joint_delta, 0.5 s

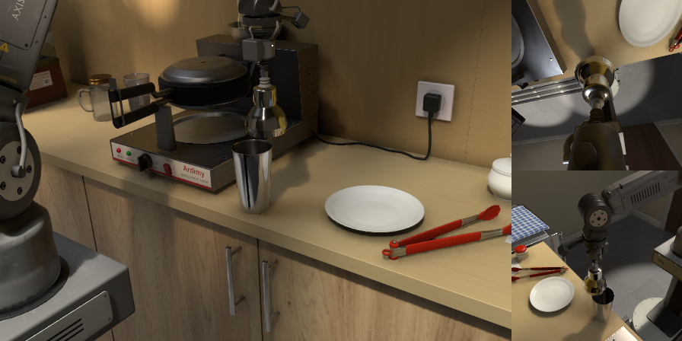R joints -23 32 -42 86 22 70 -22, 574 -58 255, 0 0 -100, 0 -100 0, 0. Torso joints 533. Camera -207 -643 523, 72 57 -41, 60 -80 -4

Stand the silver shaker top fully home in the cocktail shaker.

R464483505548492468527500
